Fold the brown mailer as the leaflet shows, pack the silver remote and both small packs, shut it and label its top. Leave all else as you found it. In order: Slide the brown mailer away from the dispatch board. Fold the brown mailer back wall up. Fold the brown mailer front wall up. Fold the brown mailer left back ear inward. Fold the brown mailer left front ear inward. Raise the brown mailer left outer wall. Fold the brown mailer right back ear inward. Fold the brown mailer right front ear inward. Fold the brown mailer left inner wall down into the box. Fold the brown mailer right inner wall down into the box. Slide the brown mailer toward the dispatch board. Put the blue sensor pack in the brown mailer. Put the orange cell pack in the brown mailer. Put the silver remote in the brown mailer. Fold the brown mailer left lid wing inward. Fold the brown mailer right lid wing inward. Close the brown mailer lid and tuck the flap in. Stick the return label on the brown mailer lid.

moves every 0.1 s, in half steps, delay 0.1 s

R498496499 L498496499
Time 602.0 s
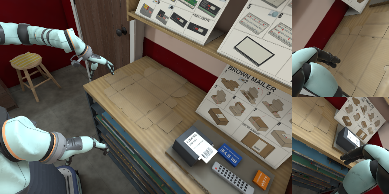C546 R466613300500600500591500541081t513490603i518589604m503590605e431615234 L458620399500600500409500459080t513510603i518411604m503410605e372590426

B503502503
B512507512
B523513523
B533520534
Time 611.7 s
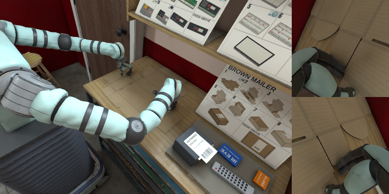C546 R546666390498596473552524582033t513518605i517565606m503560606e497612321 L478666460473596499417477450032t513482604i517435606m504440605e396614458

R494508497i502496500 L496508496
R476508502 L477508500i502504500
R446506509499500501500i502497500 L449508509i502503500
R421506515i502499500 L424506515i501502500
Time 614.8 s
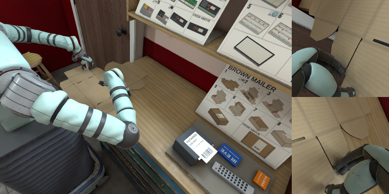C546 R481666401498596473552524582030t513518605i518561606m503560606e492622322 L413667471472596498417475450029t513482604i517440605m504440605e334618480

R492452509504478496500t500487500i501517499m500513500 L508488544487478499500m500505500
R485460507507466493500t500483500i500517499m500517500 L508492538480466495500t500496500i500505500m500506500
R477478506511456491500t500481499i499516499m500518499 L505498524476456493500t500496500i500505500m500506500
R475486506513452490500t500482499i499514499m500517500 L500502517474452495500i500505500m500506500
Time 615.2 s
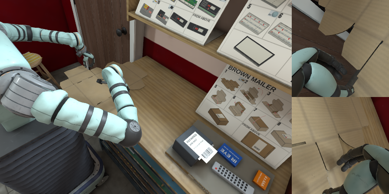C546 R479659403507597478534519592060t513504605i519578605m503575606e493619321 L415666478477595481428470437018t513477604i518446605m504446606e334616481

R472488506513454490500 L502502516472452495500t500496500i500505500m500506500
R472490506513454490500m500506500 L503502514473452493500t500496500i500505500m500506500
R475492506513452490500 L502506516474452495500t500496500i500505500m500506500
R475490506511452491500t500499500 L502506516473452493500t500496500i500506500m500506500
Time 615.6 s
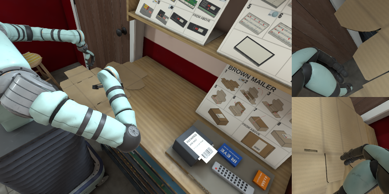C546 R474657405519598490505509599081t513490603i518589604m503589606e493619318 L416666481491590458450459424009t513473604i518451606m504452606e333617480

R473490505511454491500 L500504514473452493500t500496500i500506500
R472492506513454490500 L502504513473452493500t500496500
R475492506513454490500e497500489 L502504513473452496500t500496500
R476494505513454490500 L500506511473454496500t500495500
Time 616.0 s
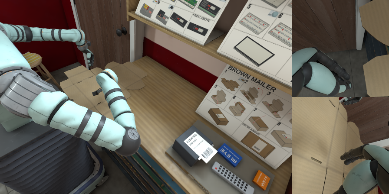C546 R469655407528596508469501595081t513489603i518590604m503589605e493618315 L418668483514579440477444420000t513469604i518457606m504458606e331617480

R475496506511454489500 L500508508473454493500
R470498507513458487500 L500510506472456492500t501491497i499507497m500503498
R468502510518464481500 L504512504467464490500t502484493i498512495m500505497
R455512515527478473500 L507522501460482484500t501491496i499507497m500503498
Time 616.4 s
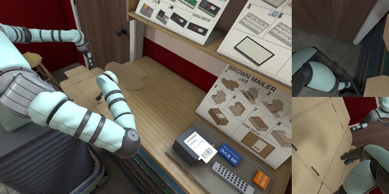C546 R463655409530592526439497579081t513489603i518590604m503589605e493618313 L419669486540564434501428431000t513465605i518458606m504459606e329619478

R444520518535492464500 L511530497454496478500t501498499i500503499m500500499
R441524521541498461500 L511532491453500474500t501499499i501503499
R444526520539500463500 L515530484452500472500
R458526515528502474500 L525524474452502472500m500501500
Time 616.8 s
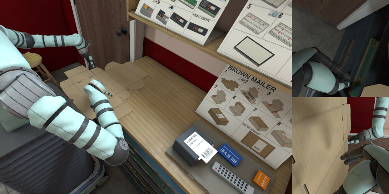C546 R452659415549569553430496571081t513489603i518590604m503589605e476639311 L422675485553526420490407463000t512465604i518458605m503459604e334630472

R475526509515502484500 L536516463453502471500
R486528506508500491500 L543510453456502471500
R493526504 L546504447459504471500
R496522501 L543496453466502475500
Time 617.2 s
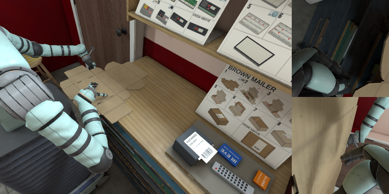C546 R447664418556557560429496571081t513489603i518590604m503589605e468645309 L429678478554489416471404494000t512466604i518458605m503460605e344636467

R499518499 L536492457474500481500
R497516497 L535488459479498482500e541520467
R499518499 L531488463480498483500e539520466
Rt505500501 L518492479e524510479
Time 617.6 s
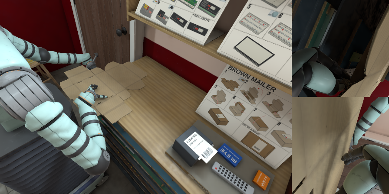C546 R446668418556556560429495571081t509489603i515589604m503589605e466646309 L438676468549461422455412515000t512466604i518458605m503460605e355641460

R503512500t508501501i506500501 Le508504494
Rt510501501
Rt512501501i508499501
Rt514501501i509499501
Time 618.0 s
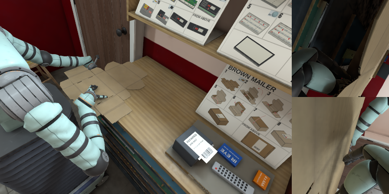C546 R446669418556556561429494571081t506489602i512589604m503589605e466646308 L440675465547456424451415519000t512466604i518458605m503460605e358643458

Rt515501502
Ri510499501
Ri510499501 L500498503499500499500
Rt517502501i511499501
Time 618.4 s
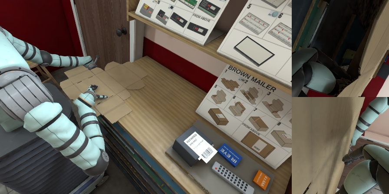C546 R446669418557556561429495571081t507489602i513589604m503589605e466646308 L440675466547456424451415519000t512466604i518458605m503460605e358643458

Rt518502501i511499501
Rt519503501i512499501
Rt520503501i511499501
Rt520503501 L504490504501504501500
Rt521503501i511499501 L510476510504508504500
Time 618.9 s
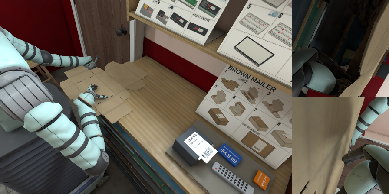C546 R446668418557556561430495571081t508488602i515589604m503589605e466646309 L440675466547455424451415519000t512466604i518458605m503460605e359642458

Rt521504501i512498501 L510468510507514507500
L504464504511520508500
Rt521504501i512498501 L501460499516522510500
Rt521505501i513498501 L497460494519524513500
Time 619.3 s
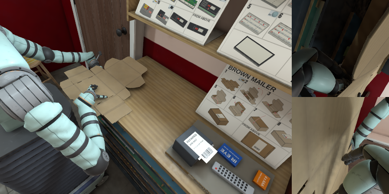C546 R446668418557556561429495571081t509488603i515589604m503589605e466646309 L441670467541462417457412520000t511464603i518458606m503459605e362638462

Rt522505501 L493460490523524514500i500503499
Ri514498500 L493460487528522514500
L490462485531516514500
Rt522506501 L487464482533508512500t501496499i499508497m501504499
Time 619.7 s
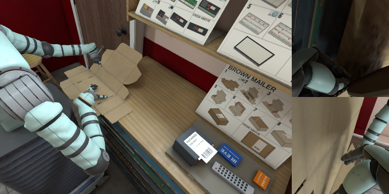C546 R446668418557556561429495571081t510488603i517589604m503589605e466646309 L440662465527484405470405508000t512463603i518457606m503458605e357632469

Rt522506501i513498500 L487464479534502511500t501497499
Rt523506501 L486466478533500510500
L484470476533500510500
Rt523507501i513498500 L483474475533500510500t502495499i499507497m500507497
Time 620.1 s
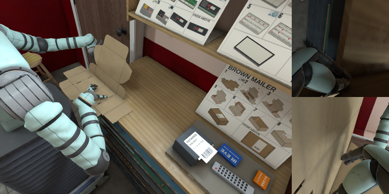C546 R446668418556556561429494570081t511489603i518589604m503589605e466646308 L437656461526512404479404483000t512464603i518459605m504456607e348628474

Rt522507501 L481482473534502508500
Rt523507501 L480492472534504508500t502494498i499504498m499505497
L480498472533502507500t502492497i498504498
Rt524507501 L480500475533498507500t502491497i498505498m500504497
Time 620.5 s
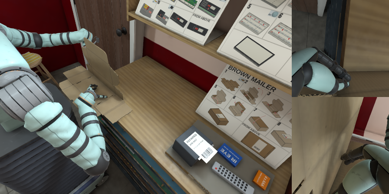C546 R446668418556555561429494570081t511489603i518589604m503589605e466646309 L433654456524535410484410460000t512464604i519460605m504458606e345625476

L480504478530496507500t502491497i498507497
Rt525507500 L481508479528492505500t502499500i500503499m500501499
L483510480528490505500
L484510482527490504500t501499499i500502499e499502499
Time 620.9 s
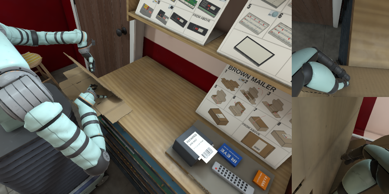C546 R446668418556555561429494570081t511489603i518589604m503589605e466646309 L429656452525557422489421440000t511464604i517458605m504459605e341622478

Rt525508500i512497500 L490508487518494504500
L496504493507498501500
hold
Rt526508500
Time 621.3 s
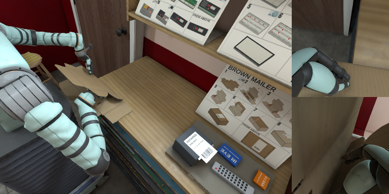C546 R446668418556555561429495570081t511489603i518589604m503589605e466646309 L427658450528568432494430428000t512465603i518458605m503459604e341622478

Ri511497500
Rt526509500
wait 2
L509496511477508500500t501499500i500502500
Rt525509501 L522488527456516496500t501507501i501493502m500492502
L530488538449512492500t500520502i501482502m500483502
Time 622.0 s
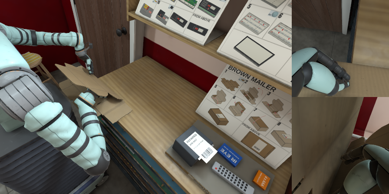C546 R446668418556555561429495570081t511489603i518589604m503589605e467646309 L428657451525559423491423437000t512465603i518457606m503459604e342622478

Rt524509501i511497500 L532494542448506491500t500527501i501474500m500474502e524520487
R501518499t524509501i511497500 L526502545450502491500t500522500i500477499m500478501
R501514499t523509501i511498500 L516504549456498491500t500514499i499485498m500484499
R501504499493502504500i511498500 L484502565473490490500t500507499i499494499m500492499
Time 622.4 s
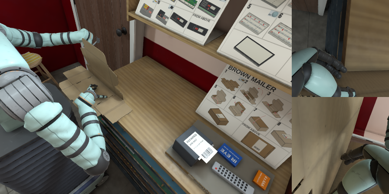C546 R446668418556556561429495570081t512489603i518589604m503589605e466646309 L434655458523528407483407468038t512487605i519436607m503437607e346625476

R500492500492502506500t523509501 L450502580489484494500t500503500
R497482500493502507500t521509500i508499499 L429500581496482496500t500501500
R497476500492504509500t517508500i505500499 L426496570500484494500e438496498
R499480499489502511500t514505499i498503499 L445494536515498481500t500499500
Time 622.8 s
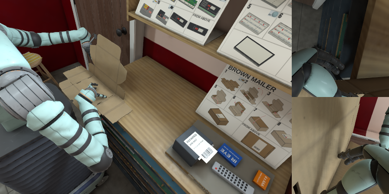C546 R446665419555560558429496571081t523492604i527586605m503589605e469645311 L426655475533514407480404479051t513493604i518430606m503429606e339624477

R500488497489502514500t508502499i492504499 L466494503529512470500
R503494500489502514500t498498500i491504499 L476492485536516466500
R503496500486500514500t485494500 L477492478538518464500
R501494499486500514500t482493500 L476492473536518463500
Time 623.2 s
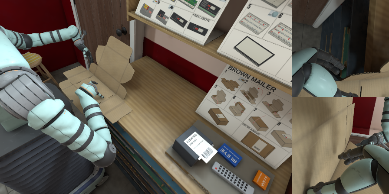C546 R446663419550570552431496572079t535497604i521588605m503589605e472643315 L416655479533525409461415463050t513492604i518430606m503429606e327627473

R500494500486500514500t484494500i498500500 L474492472536518463500e458536457
R500494500486500514500t489497499i499500500 L473490473536518463500e463538452
R501494499487500513500 L474492472536518463500e467536448
R503494500487500513500 L473492471538518464500e470536445
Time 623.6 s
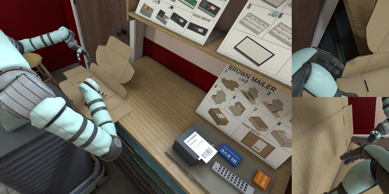C546 R446662419541581543431496573081t515489603i518589604m503589605e478639321 L410653473531544416432448448050t513492604i518430606m503429606e315636461

R500496500486500514500t499500500 L473492471536518466500e474536441
R500496500486502514500 L474492472535518464500e478536439
R503496500486502514500 L474492472536520463500e481532437
R503498500486500514500 L473494471538520464500e485530432
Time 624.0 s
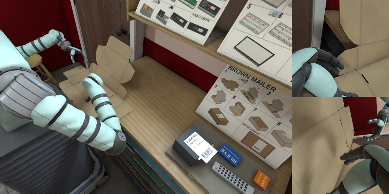C546 R446662419533588535432497573081t513490603i518589604m503589605e481637324 L405653468533557425417480448050t513492604i518430606m503429606e311642450

R500496500487500513500 L473494471536518466500e489528431
R501496499487500513500 L474494469535518464500e494528432
R501498499486500514500 L476494468536518463500e496524435
R501498501486500514500 L477496469538518464500e501520436
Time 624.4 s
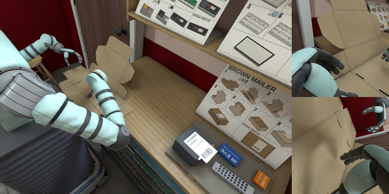C546 R446662419523594524433497574081t513490603i518589604m503589605e485632328 L398652462542568440410522462050t513492604i518430606m503429606e307650431

R500498500486500514500 L480496469538520464500e506518439
R501498499487500513500 L480498463536518463500e508516435
R500500500489500511500 L480502449535514464500e508514421
R499506499492500511500 L483508417535504467500e503506383
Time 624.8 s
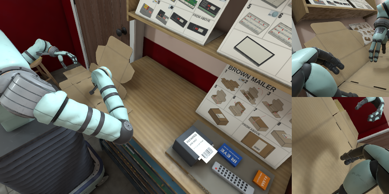C546 R446662419513598514433498574081t513489603i518589604m503589605e487629331 L394652455555570454418555484050t513492604i518430606m503429606e309653415

R499512496494500509500 L489512388534496468500e484484353
R497516494494500506500 L496514376531492469500e470458353
R497518494494500506500 L501518373528492469500e467442365
R496518496494500506500 L503520374528492469500e470432382
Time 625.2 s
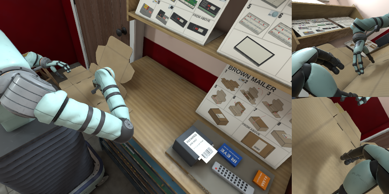C546 R446665418507599509433498574081t513489603i518589604m503589605e487630332 L393654435571565472432573496050t513492604i518430606m503429606e306649390

R497518497494500506500 L504518384525492471500e475432406
R497512497 L502510429517496483500e484458451
L500504475
hold
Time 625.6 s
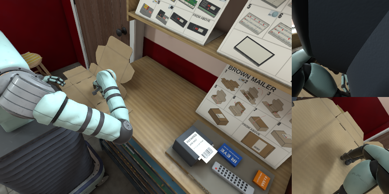C546 R445668417503600507433497574081t511489603i518589604m502590605e486630331 L394658413584554488447584508050t513492604i518430606m503429606e302636369

Rm502500501
R500510500496500499500t502502501m503501501
Rt502502501
Rt502502501 L506514497499498499500e501502501
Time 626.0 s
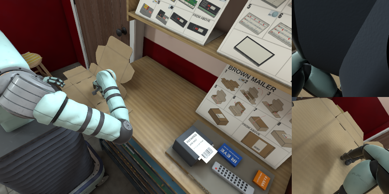C546 R445667418503600506433497575081t512489603i518589604m503589605e486630332 L394658412583554488447584508050t513492604i518430606m503429606e301636369

Rt502502501 L515542490499492493500e508506500
L530548493499490493500e509514511
Rt502502501m503501501 L542528505499494496500e503526534
L541498512e492524545
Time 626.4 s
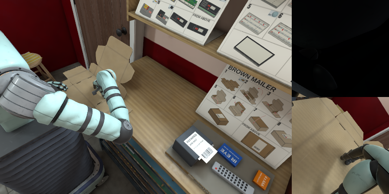C546 R445667418503600506434497575081t512489603i518589604m503589605e486630332 L398665411586550491450586505050t513492604i518430606m503429606e303638370

Rt503502501 L523470511e478510540
L511452511e469500537
L513448513t499498500e472502543
L517448517500498500500e481508545
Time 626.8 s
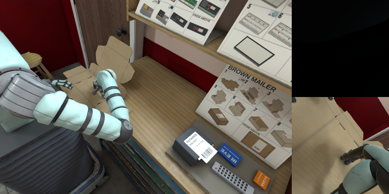C546 R445667418503600506434497575081t513489603i518589604m503590605e486630332 L404661413586550492450587504053t514495604i518430606m503429606e299641380

Rm503501501 L520452522t498494501e493514544
L529460528501498501500e506520545
L536470532501496504500t497492500e515524548
L537478533500496506500t495490500e520526551
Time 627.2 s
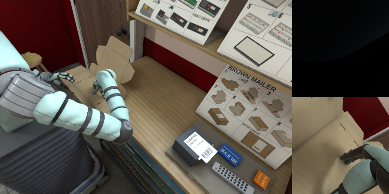C546 R445667418503600506434497575081t513490603i518589604m503590605e486630332 L409651418585552493448586504055t516497605i518430606m503429606e297645392

L539486535500494506500t495490500
Rm503500501 L537494533501494507500t495491500
L536500532502494510500t495491500
L533504529500494511500t494491499
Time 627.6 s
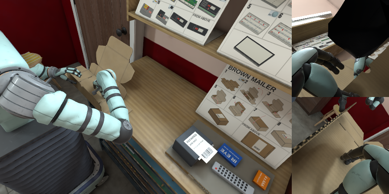C546 R445667418503600507434497575081t513489603i518589604m503590605e486630331 L417650425582557496443582502051t515493605i518430606m503429606e303650401

L527510527502494513500
L523514522502494513500
L521516518502494513500t495498499
L514512514500496511500t496500500e525512500
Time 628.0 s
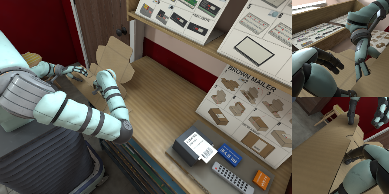C546 R445667418503600507434497575081t513490603i518589604m503590605e486630331 L422652430577563499437577500044t512486604i518430606m503429606e309653402

L509506508t496501500e511506506
Lt495503500
Rm504499501 Lt495505500
Lt494506500
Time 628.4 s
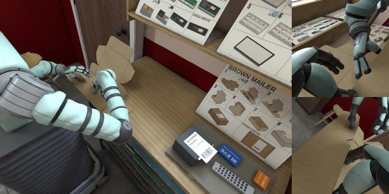C546 R445667418503600507434497575081t512490603i518589604m503591605e486630332 L423653431574567500433574498044t513486604i518430606m503429606e312654401

Lt494507500
Rm504498501 L506506506t494508500
Lt494509500
Rt503501500 Lt494510500
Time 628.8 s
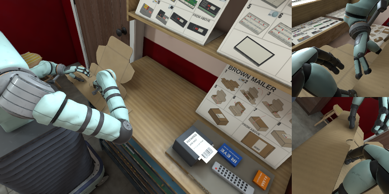C546 R445667418503600507434497575081t512490603i518589604m503591605e486630332 L423653431574567500433574498044t513487604i518430606m503429606e312654401

Lt494511500
L496498499503502494500t493512500
L483488486501506484500t493513500
Rm503497501 L470482476500508480500
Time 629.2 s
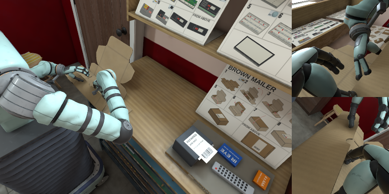C546 R445667418503600506434497575081t513489603i518589604m504591605e486630332 L422652429577563500437577500050t510493604i518430606m503429606e308653403

L460484469498508482500e438468523
Rt502502501 L453490474496506487500t499504500e441464509
Rm502497501 L445496482490502493500t501501500e442462494
L431500508482500502500t502499500
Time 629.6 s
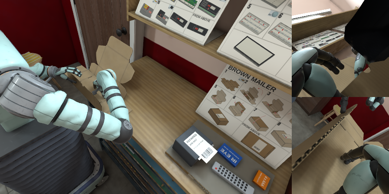C546 R445667418503600507434497575081t513489603i518589604m504590605e486630332 L413649424582556495444583500057t508499604i518430606m503429606e298647405

Rt502503501m502497501 L414504545468498513500t504495500
Rt502504501 L403506568459496522500t504494500
L399508572456494525500t503494500
L416508575455494523500
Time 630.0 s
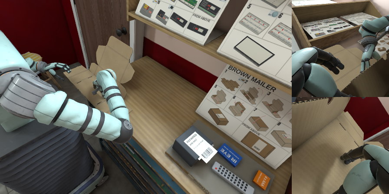C546 R445667418503600506434497575081t513489603i518589604m504590605e486630332 L394651434576562482435573479053t511495604i518430606m503429606e282634409

Rt502505501m501497502 L444508580452494523500
L483508586451494525500e489440623
Rt502506501 L524508590449494523500e519444658
L551510591448492525500e549452662
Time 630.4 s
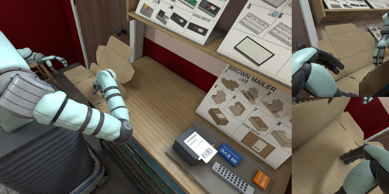C546 R445667418503600506433497575081t513490603i518589604m503591605e486630332 L385653451565564461425548454050t512492604i518430606m503429606e274619427

L559510591449492526500
Rt502503500 L566510590456496522500
R499512496 L576516585462500516500e592512592
Rt501503500m501496501 L587522580468504510500e603538569
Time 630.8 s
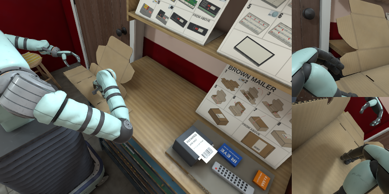C546 R445667418503600506433498575081t514491603i518589604m504590605e486630332 L398656470557556440421516440050t512492604i518430606m503429606e288612458

L597526572476508505500e615556554
L601528557480510503500e622562535
L599528538483510503500
Rm502495501 L586520506487506502500e596542507
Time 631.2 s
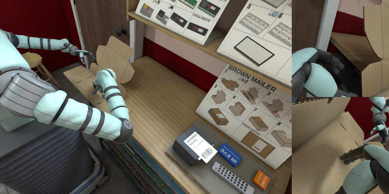C546 R445667418503600506433498575081t514491603i518589604m504590605e486630332 L419662484551544426417502444050t512492604i518430606m503429606e312624470

L562508465496502501500e549530495
L536500457
Rm501495502 L515498476
Rt500503501
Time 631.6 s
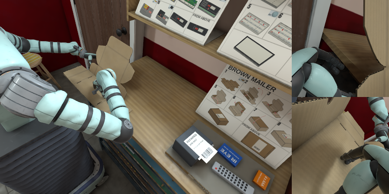C546 R445667418503600506433498575081t513491603i518589604m503591605e486630332 L431664479549542423416500446050t512492604i518430606m503429606e325630470

hold
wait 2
L500496497
Rm502495501
hold
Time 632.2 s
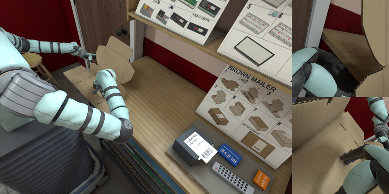C546 R445667418503600506433498575081t513491603i518589604m503590605e486630332 L431664479549542424416500446050t512492604i518430606m503429606e325630470

hold
hold
hold
Rm502494502
hold
hold
hold
Rt500503500
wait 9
Rm502493502
hold
hold
hold
hold
hold
Rm502492502
hold
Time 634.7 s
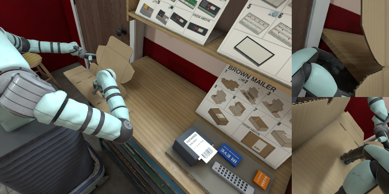C546 R445667418503600506434498575081t513491602i518589604m503590605e486630332 L431664479549542424416500446050t512492604i518430606m503429606e325630470

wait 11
Rm502491501
hold
hold
hold
Rt499504500
Rm502491502
hold
hold
hold
hold
hold
Rt500503501
Rm502491503
hold
hold
hold
